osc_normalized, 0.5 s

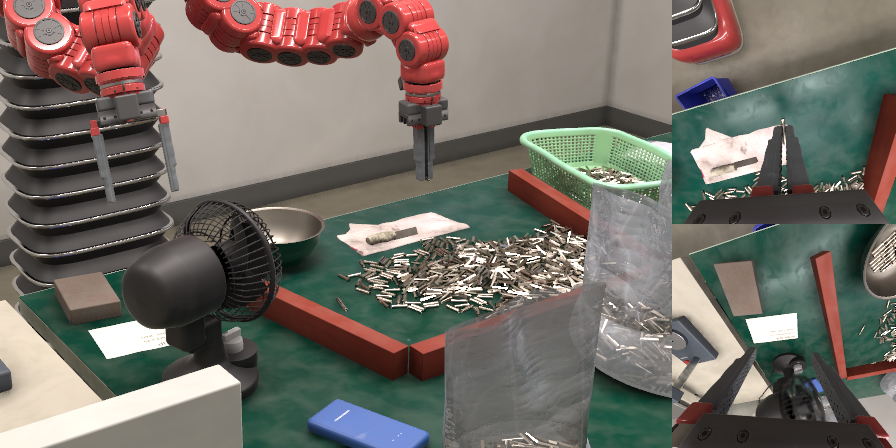R 650 -221 190, 38 -3 -92, 32 94 10, 80. L 565 377 73, 5 3 -100, 18 98 4, 5. Camera 2052 -864 752, -76 53 -37, 57 82 1

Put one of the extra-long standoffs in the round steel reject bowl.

[-0.002, -0.002, 0.001, 0.000, 0.000, 0.000, -1.00, 0.064, -0.724, 0.066, -0.024, -0.046, -0.032, 1.00]
